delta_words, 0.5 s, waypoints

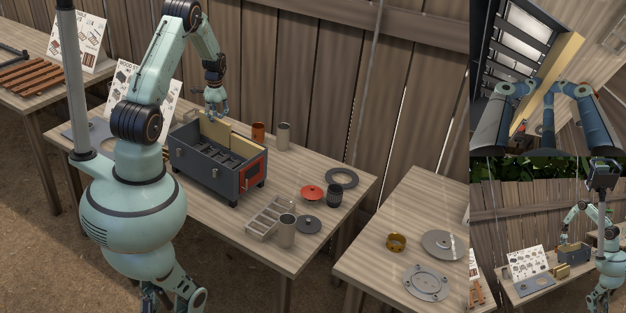R -76 1022 1708, 1 100 2, 67 -2 74, 10, tips 0 -20 146, 7 6 143, -7 6 143. Base. Camera 1902, 0 58 81, 100 0 0

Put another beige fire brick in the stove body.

R right 2 down 10 away 2 close 4t500527483i498482494m501482494 B500500500
